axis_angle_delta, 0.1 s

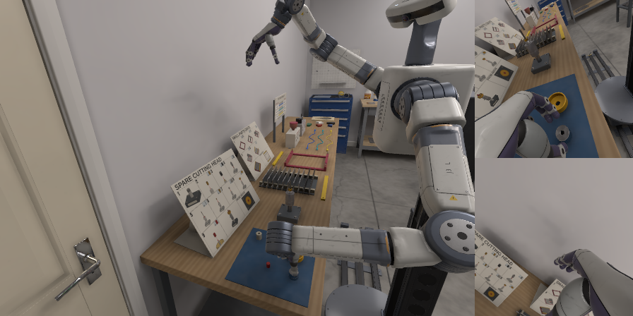R 565 3 648, 0 0 -100, 100 0 0, 96, tips 15 -12 123, 21 106 124, 4 106 125, -13 107 122, -28 104 102. L 357 402 58, -17 -5 -98, -26 96 0, 41, tips 15 -19 124, 24 -75 126, 6 -75 125, -10 -40 66, -21 -39 60. Camera 293 946 630, 37 -85 -37, -93 -37 -5

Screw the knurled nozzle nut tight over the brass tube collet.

right position: 0.0 0.0 0.0
left position: 0.1 -0.3 -1.1; rotation: 1.00 0.08 0.01 0.1; thumb: 0.0 0.0 0.0; index: 0.0 0.0 0.0; middle: 0.0 0.0 0.0; ring: 0.0 0.1 0.0; little: 0.0 0.0 0.0
